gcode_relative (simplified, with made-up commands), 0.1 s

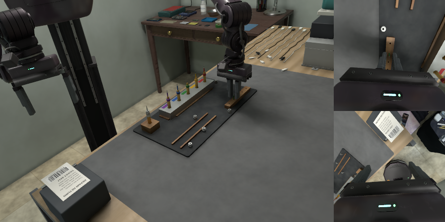R 460 -53 220, 16 7 -99, -16 -98 -10, 110. L 393 529 41, 0 0 -100, -86 -51 0, 16. Base. Camera 1133 91 539, -82 20 -54, 31 94 -13

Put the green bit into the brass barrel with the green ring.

T2 G91 G1 X0.0 Y0.0 Z0.0 A0.0 B0.0 C0.0 S0.3
